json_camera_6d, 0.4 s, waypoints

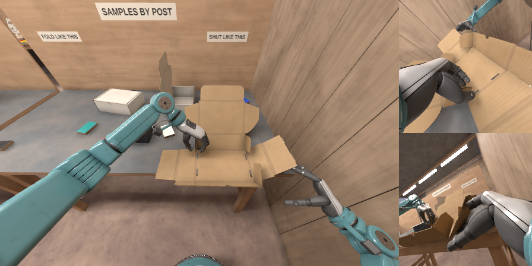R 302 172 448, -93 -11 35, 22 -93 29, 96, tips 15 -12 123, 21 105 124, 4 106 125. L -16 65 543, 1 76 65, -100 -4 6, 25, tips 15 -28 124, 21 -68 125, 4 -68 125. Base. Head 0 45. Camera 1274, 0 -71 -71
{"right": {"position": [0.302, 0.172, 0.448], "rotation": [-0.299, -0.348, -0.888, 0.218, -0.931, 0.292], "gripper": 0.096, "thumb": [0.015, -0.012, 0.123], "index": [0.021, 0.105, 0.124], "middle": [0.004, 0.106, 0.125]}, "left": {"position": [-0.016, 0.065, 0.543], "rotation": [-0.069, 0.652, -0.755, -0.998, -0.037, 0.060], "gripper": 0.025, "thumb": [0.015, -0.028, 0.124], "index": [0.021, -0.068, 0.125], "middle": [0.004, -0.068, 0.125]}, "base": [0.000, 0.000, 0.000], "head": [-0.002, 0.784]}

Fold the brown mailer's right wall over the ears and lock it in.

{"right": {"position": [0.302, 0.173, 0.448], "rotation": [-0.299, -0.348, -0.888, 0.217, -0.931, 0.292], "gripper": 0.096, "thumb": [0.015, -0.012, 0.123], "index": [0.021, 0.105, 0.125], "middle": [0.004, 0.106, 0.125]}, "left": {"position": [-0.015, 0.040, 0.562], "rotation": [-0.082, 0.536, -0.841, -0.996, -0.021, 0.084], "gripper": 0.014, "thumb": [0.016, -0.033, 0.124], "index": [0.021, -0.061, 0.126], "middle": [0.004, -0.061, 0.125]}, "base": [0.000, 0.000, 0.000], "head": [-0.002, 0.784]}
